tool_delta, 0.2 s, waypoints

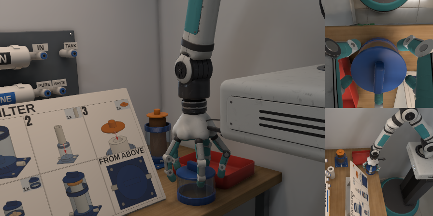R 68 335 859, 0 100 0, -98 0 21, 105, tips 0 -61 146, 57 -18 147, 36 49 146, -36 49 147, -58 -19 147. Camera 403, -1 20 98, 100 4 0

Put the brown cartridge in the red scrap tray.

R501500471500500500501t500500500i500500500m500500500r499501500l499499500
